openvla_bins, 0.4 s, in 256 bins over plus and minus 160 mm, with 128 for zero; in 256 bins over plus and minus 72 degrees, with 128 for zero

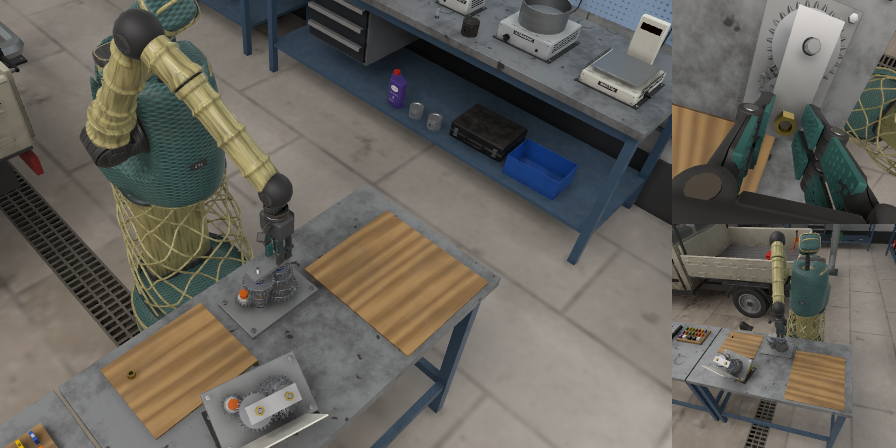R -158 76 1673, -3 69 72, -72 -52 46, 30. Base. Camera 1455, 5 -69 -72

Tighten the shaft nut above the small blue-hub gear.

128 128 129 129 110 110 69 128 128 128
